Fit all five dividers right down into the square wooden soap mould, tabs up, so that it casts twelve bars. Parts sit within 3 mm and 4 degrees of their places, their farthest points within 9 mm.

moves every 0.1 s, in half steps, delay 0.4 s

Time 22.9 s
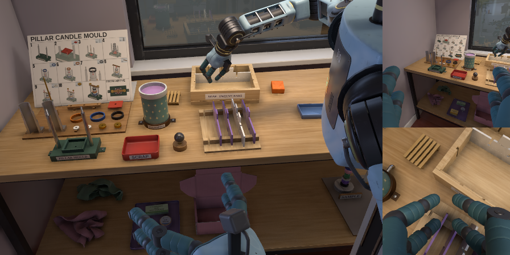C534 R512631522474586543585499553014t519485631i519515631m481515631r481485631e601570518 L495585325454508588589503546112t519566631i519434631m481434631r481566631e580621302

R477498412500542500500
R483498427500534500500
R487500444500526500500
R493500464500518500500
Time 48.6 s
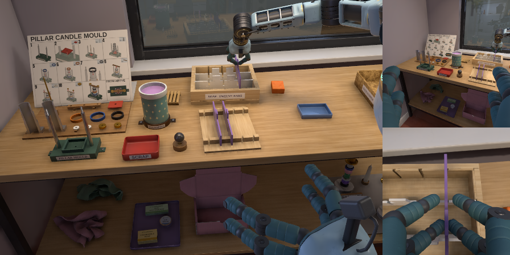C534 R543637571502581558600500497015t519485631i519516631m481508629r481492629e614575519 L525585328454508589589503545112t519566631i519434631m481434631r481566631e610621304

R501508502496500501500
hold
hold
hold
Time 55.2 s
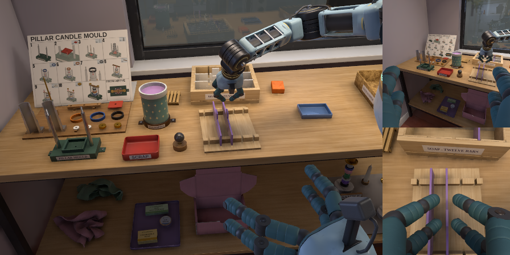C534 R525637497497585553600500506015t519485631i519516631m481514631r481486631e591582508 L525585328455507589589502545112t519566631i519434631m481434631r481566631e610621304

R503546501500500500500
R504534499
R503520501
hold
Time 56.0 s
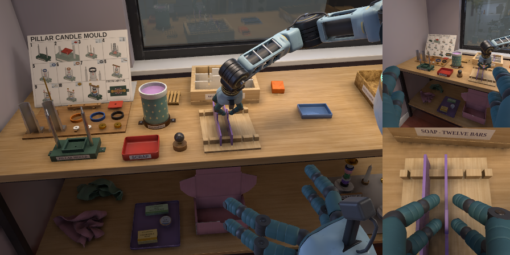C534 R525651497497585553600500506015t519485631i519516631m481514631r481486631e591588506 L525585328454508589589502545112t519566631i519434631m481434631r481566631e610621304

hold
hold
Rm500485493r500515493
Rm500484492r500516492
hold
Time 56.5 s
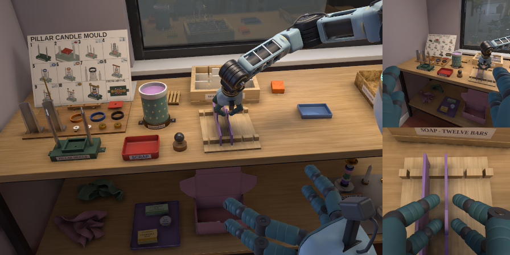C534 R525652497497585553600500506015t519485631i519516631m481512630r481489630e591588506 L525585328454507589589502545112t519566631i519434631m481434631r481566631e610621304

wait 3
R502480499
R502458499
R502424499
R502400503
R503384519
R503384544
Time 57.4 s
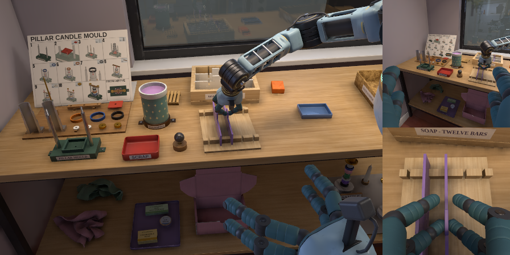C534 R525650497497585553600500506015t519485631i519516631m481508629r481492629e591588506 L525585328455507589589502545112t519566631i519434631m481434631r481566631e610621304

R505408580502504499500
R506436614
R507464637504506499500
R507480647
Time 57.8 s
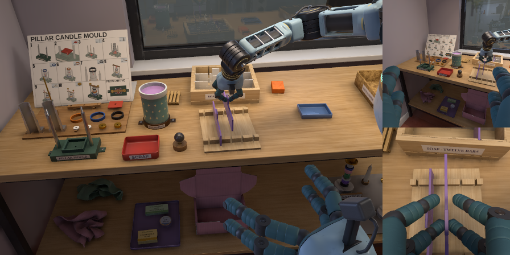C534 R525635498497585553600500506015t519485631i519516631m481508629r481492629e592583508 L525585328455507589589502545112t519566631i519434631m481434631r481566631e610621304

R509490650506504501500
R509492650506504501500
R509492650506506501500
R507492651
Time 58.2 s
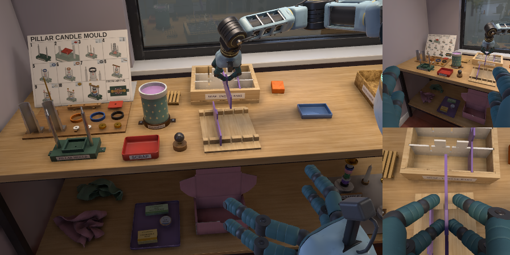C534 R525625516498584554600500504015t519485631i519516631m481508629r481492629e597577513 L525585328455507589589502545112t519566631i519434631m481434631r481566631e610621304

R507494651506504501500
R508500649506504501500
R507510637506504501500
R507520618
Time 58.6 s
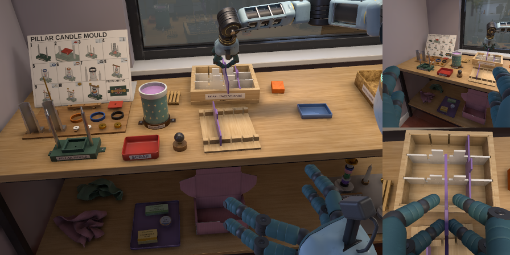C534 R526624540500583555600499501015t519485631i519516631m481508629r481492629e602575515 L525585328454507589589503545112t519566631i519434631m481434631r481566631e610621304

R505530583504502502500
R504534550
R503526522
hold
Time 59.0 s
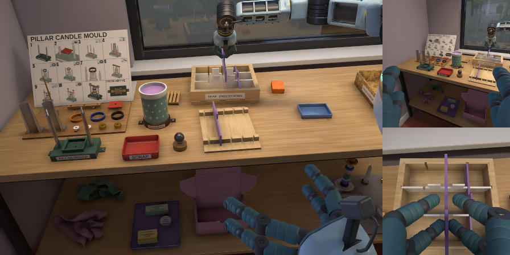C534 R527624563502583556600499498015t519485631i519516631m481508629r481492629e601574515 L525585328454508589589503545112t519566631i519434631m481434631r481566631e610621304

hold
R501500497
hold
hold
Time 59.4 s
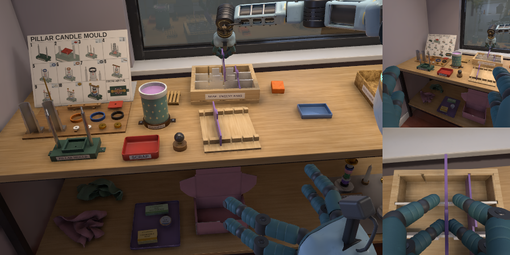C534 R528629572502582557600500497015t519485631i519516631m481508629r481492629e598575513 L525585328454508589589503545112t519566631i519434631m481434631r481566631e610621304

hold
hold
R502498496
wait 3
R502502499
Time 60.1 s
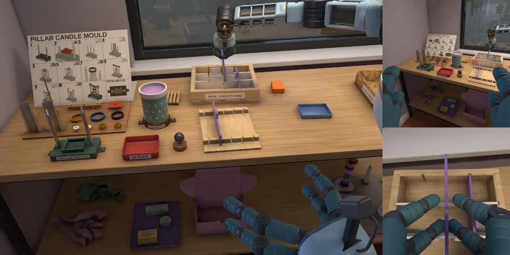C534 R527630572501582558600500498015t519485631i519516631m481508629r481492629e598576513 L525585328455508589589502545112t519566631i519434631m481434631r481566631e610621304

R502506499
R502514499
R502520499
R502524499
R501522497
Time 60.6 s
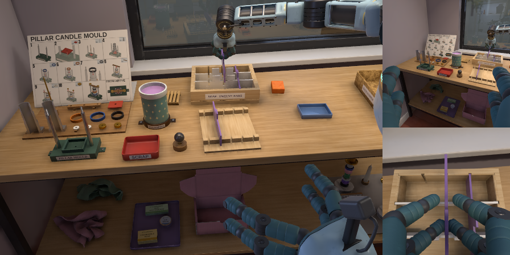C534 R527630572501582558600500498015t519485631i519516631m481508629r481492629e598576513 L525585328455508589589503545112t519566631i519434631m481434631r481566631e610621304

R502520499
R502516499
R503514498
R503512498
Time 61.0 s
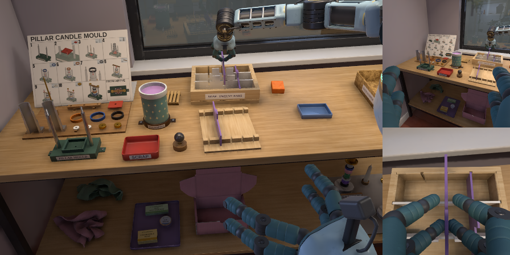C534 R527633572501582558600500497015t519485631i519516631m481508629r481492629e597577513 L525585328454508589589503545112t519566631i519434631m481434631r481566631e610621304

R501512494
R501512494
R501510494499500498500
R502508496
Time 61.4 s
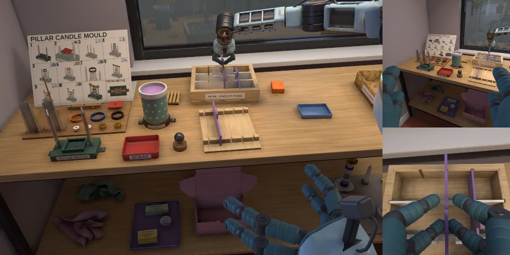C534 R527636572501582558600500497015t519485631i519516631m481508629r481492629e597578512 L525585328454508589589503545112t519566631i519434631m481434631r481566631e610621304

R502508499497500499500
R503508501496500501500
hold
hold
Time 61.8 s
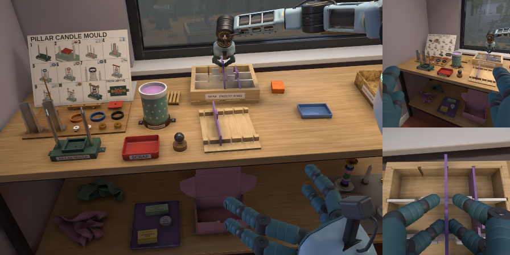C534 R527638571502582558600500497015t519485631i519516631m481508629r481492629e597579512 L525585328454508589589502545112t519566631i519434631m481434631r481566631e610621304

R502500499
hold
hold
hold
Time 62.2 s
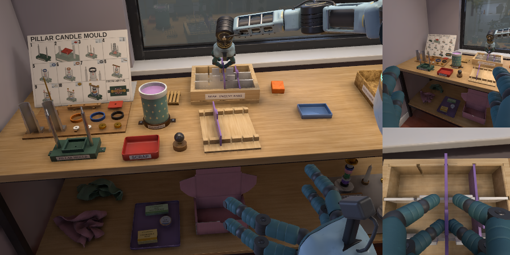C534 R527640571502583556600499498015t519485631i519516631m481508629r481492629e596579511 L525585328454508589589503545112t519566631i519434631m481434631r481566631e610621304

R503504501497500499500
R502512503496500501500
R502520503
R501524502
R502526499
R502528499
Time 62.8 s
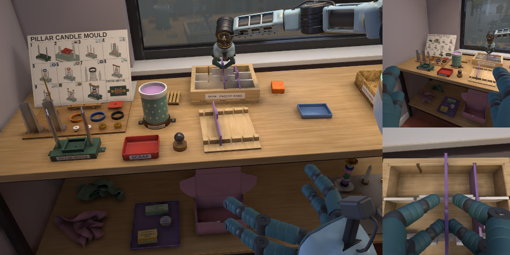C534 R527640572502583556600499498015t519485631i519516631m481508629r481492629e596580511 L525585328454508589589503545112t519566631i519434631m481434631r481566631e610621304

R502526499
R502522499
R502516499
R503512498
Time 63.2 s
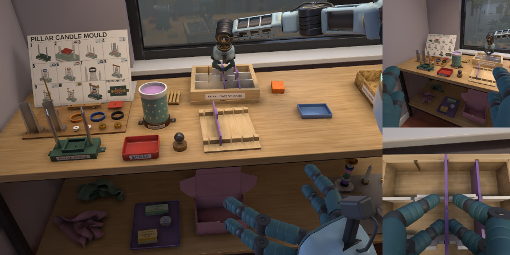C534 R527644572502584554600500497015t519485631i519516631m481508629r481492629e594581510 L525585328454508589589502545112t519566631i519434631m481434631r481566631e610621304

hold
R502504499
hold
hold
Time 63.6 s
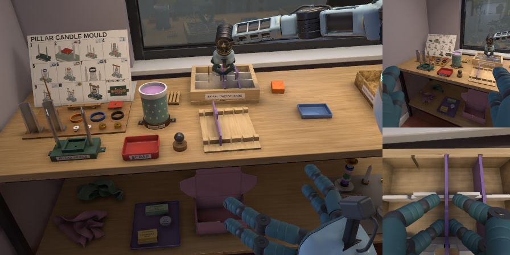C534 R527648572502584554600500498015t519485631i519516631m481508629r481492629e593583509 L525585328454508589589503545112t519566631i519434631m481434631r481566631e610621304

hold
Rm500503499r500497499
R502500499m500508499r500492499
Rm500507498
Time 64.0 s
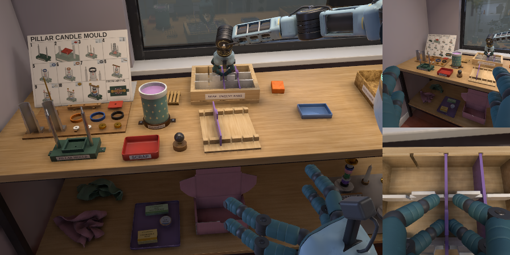C534 R527649572502584554600500497015t519485631i519516631m481508629r481492629e592583508 L525585328454507589589503545112t519566631i519434631m481434631r481566631e610621304

Rm500508499r500492499
Rm500502502r500498502
Rm500499503r500501503
Rm500497502
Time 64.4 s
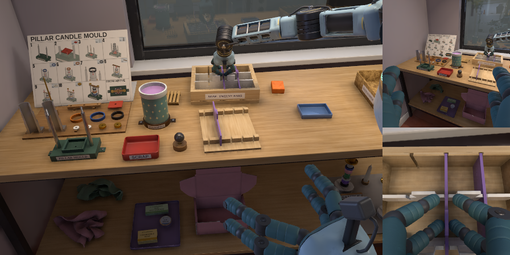C534 R527649572502584554600500498015t519485631i519516631m481512628r481488628e592583508 L525585328455508589589502545112t519566631i519434631m481434631r481566631e610621304

Rm500498501
Rm500499501
hold
hold
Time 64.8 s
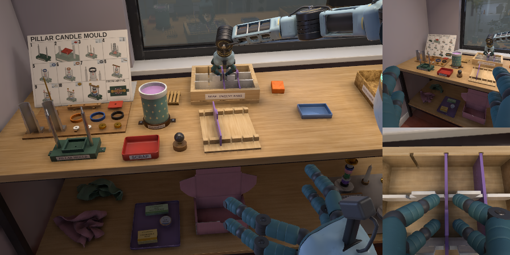C534 R527649572502584554600500498015t519485631i519516631m481516630r481485630e592583508 L525585328455508589589503545112t519566631i519434631m481434631r481566631e610621304

R502482499
R502464499
R502436496
R506418487
R509414456
R513424422499498498500
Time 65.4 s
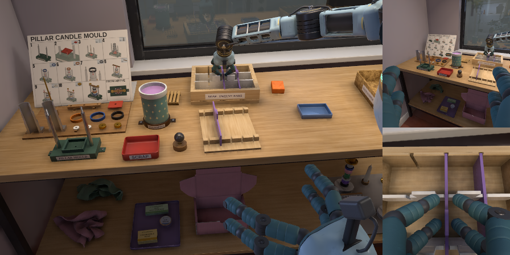C534 R527649572502584554600500498015t519485631i519516631m481514631r481486631e593583508 L525585328454508589589502545112t519566631i519434631m481434631r481566631e610621304

R516444391499496498500
R520466374499496498500
R521484366499496498500
R521494361497496499500
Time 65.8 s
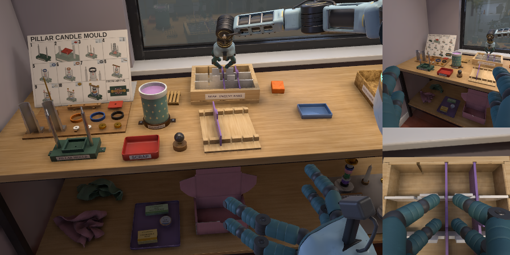C534 R528638570501584554600500498015t519485631i519516631m481514631r481486631e597579512 L525585328455508589589503545112t519566631i519434631m481434631r481566631e610621304

R521498361e513494506
R521500361497496499500e504496502
R521500361e493502497
R521502361497496499500
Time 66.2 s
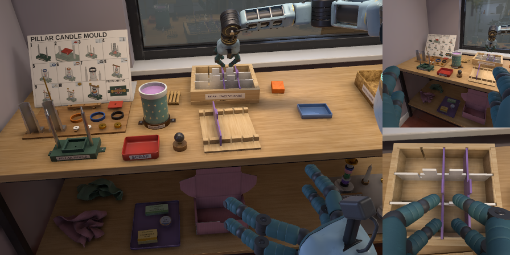C534 R530630552500584555600500500015t519485631i519516631m481514631r481486631e606576516 L525585328455507589589503545112t519566631i519434631m481434631r481566631e610621304

R519502362497496499500
R518502365
R518500375499496498500
R516500391
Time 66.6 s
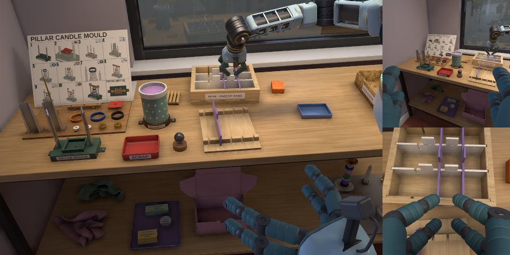C534 R533630530499584554600500502015t519485631i519516631m481514631r481486631e608576517 L525585328455507589589502545112t519566631i519434631m481434631r481566631e609621304

R513502415
R509502438
R506500465497500499500
R503500483
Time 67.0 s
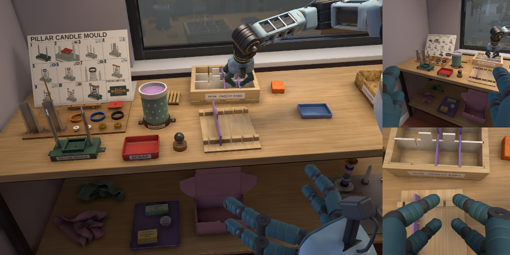C534 R535630509497584554600500505015t519485631i519516631m481514631r481486631e604578515 L525585328455507589589502545112t519566631i519434631m481434631r481566631e610621304

hold
hold
hold
hold
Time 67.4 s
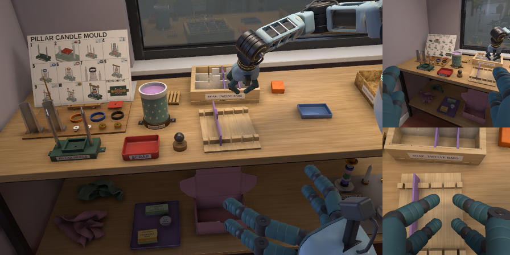C534 R537630497497584554600500506015t519485631i519516631m481514631r481486631e600580513 L525585328454507589589502545112t519566631i519434631m481434631r481566631e610621304

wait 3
R503500501
hold
hold
B504501500
B515505500
L500500500 B530510500
B541513500
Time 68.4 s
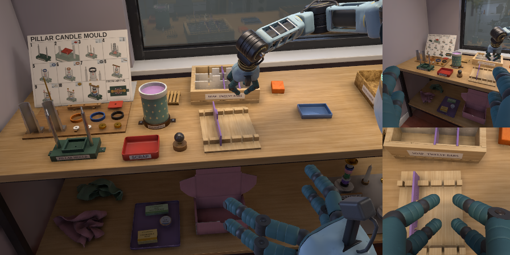C534 R537630497497585553600500505015t519485631i519516631m481514631r481486631e600580513 L525585328455507589589502545112t519566631i519434631m481434631r481566631e610621304

B543514500
R493502500 B537512500
B523507500
hold
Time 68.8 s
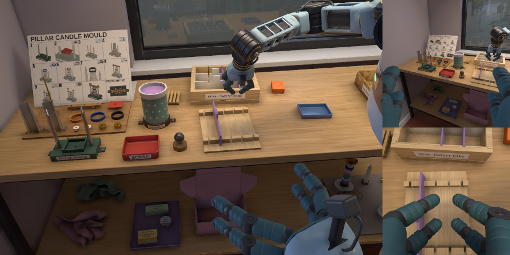C534 R530630497496585553600501505015t519485631i519516631m481514631r481486631e594580513 L519584328454507589589503546112t519566631i519434631m481434631r481566631e604621304

hold
hold
hold
hold
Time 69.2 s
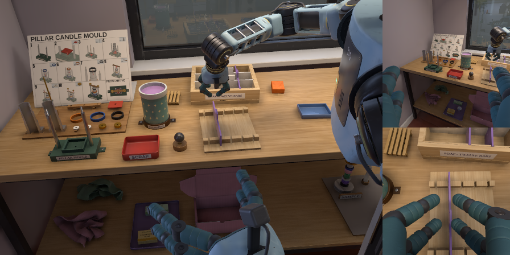C534 R513631496498585553600499505015t519485631i519516631m481514631r481486631e578580513 L501585328455508589589502545112t519566631i519434631m481434631r481566631e588621304

hold
hold
hold
hold
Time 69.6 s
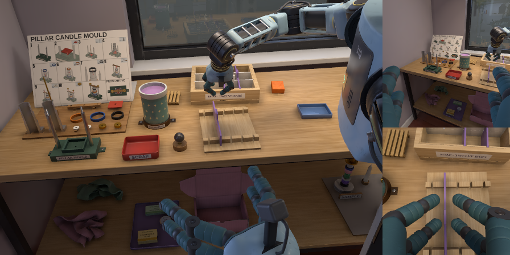C534 R516630497497585553600500505015t519485631i519516631m481514631r481486631e578580513 L504584328454507589589503545112t519566631i519434631m481434631r481566631e588621304

hold
hold
hold
hold
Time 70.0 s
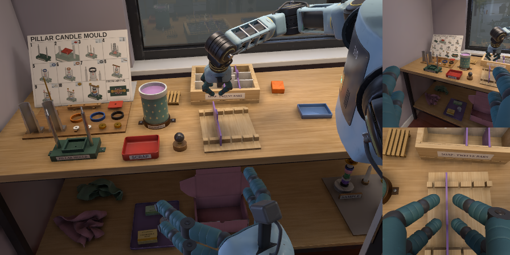C534 R515630497497585553600500505015t519485631i519516631m481514631r481486631e578580513 L504585328455507589589503545112t519566631i519434631m481434631r481566631e588621304

R504514499
R504532499
R503558498
R502576499
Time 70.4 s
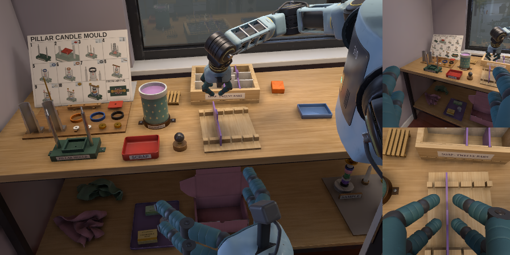C534 R515630497497585553600500505015t519485631i519516631m481514631r481486631e578580513 L503585328455507589589502545112t519566631i519434631m481434631r481566631e588621304

R502586499
R502584499
R503568498
R503550498
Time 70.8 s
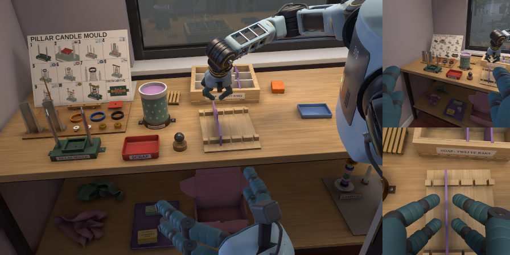C534 R515636497497585553600500505015t519485631i519516631m481514631r481486631e578581513 L503585328454507589589502545112t519566631i519434631m481434631r481566631e588621304

R503530498
hold
R503504501
hold
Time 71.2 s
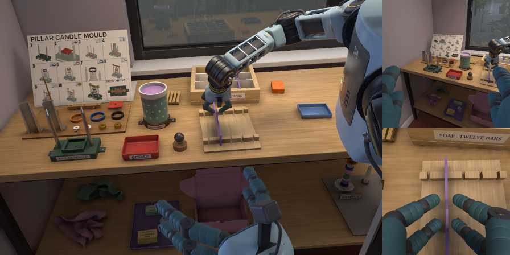C534 R515649496498585553600500505015t519485631i519516631m481514631r481486631e578586511 L503585328454508589589502545112t519566631i519434631m481434631r481566631e588621304

hold
hold
Rm500492499r500508499
Rm500486494r500514494
hold
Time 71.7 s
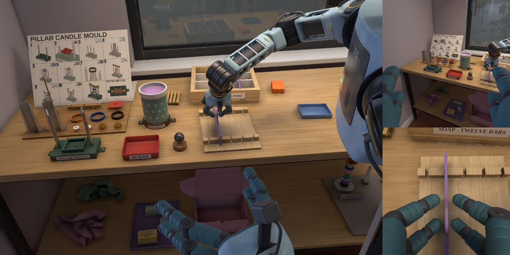C534 R516652496497585553600500505015t519485631i519516631m481514631r481486631e578587510 L503585328454507589589502545112t519566631i519434631m481434631r481566631e588621304

Rm500487493r500512493
Rm500484492r500516492
hold
hold
hold
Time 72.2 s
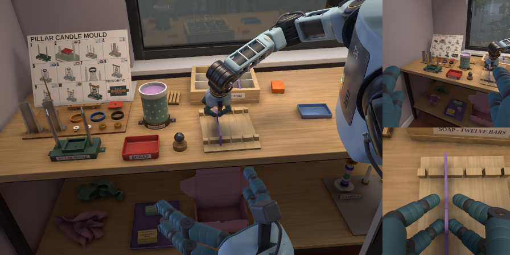C534 R516652496497585553600500505015t519485631i519516631m481508629r481492629e578587510 L503585328454507589589502545112t519566631i519434631m481434631r481566631e588621304

hold
R502480499
R502458499
R500424500
R501400504
R502384521
R500384543
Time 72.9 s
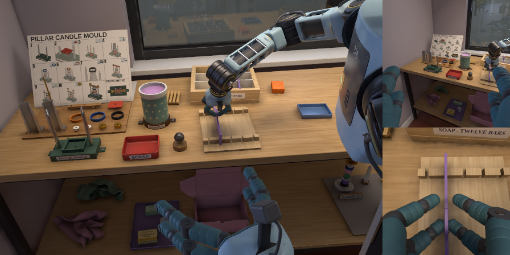C534 R516650496497585553600500505015t519485631i519516631m481508629r481492629e578587510 L503585328454507589589502545112t519566631i519434631m481434631r481566631e588621304

R498408580503502501500
R496436613503504501500
R495466638504506499500
R495480648504506499500
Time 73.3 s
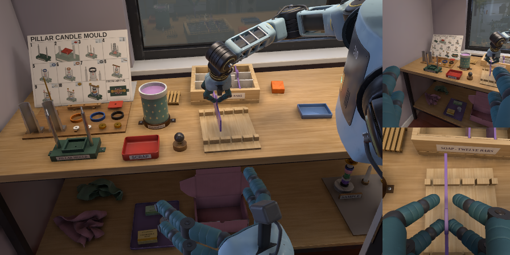C534 R515635498497585553600500506015t519485631i519516631m481508629r481492629e579582513 L503585328455507589589502545112t519566631i519434631m481434631r481566631e588621304

R495490652504506499500
R495490652506504501500
R495492652506504501500
R495492652506504501500
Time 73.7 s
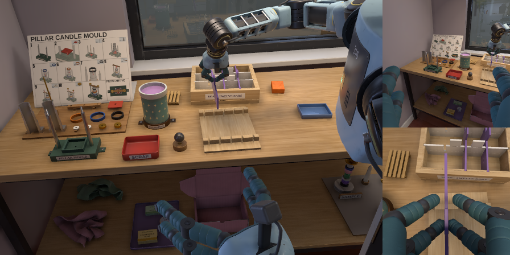C534 R514625515498584554600500504015t519485631i519516631m481508629r481492629e585576516 L503585328455507589589502545112t519566631i519434631m481434631r481566631e588621304

R495496652506504501500
R496500649506504501500
R497510636506504501500
R497520618
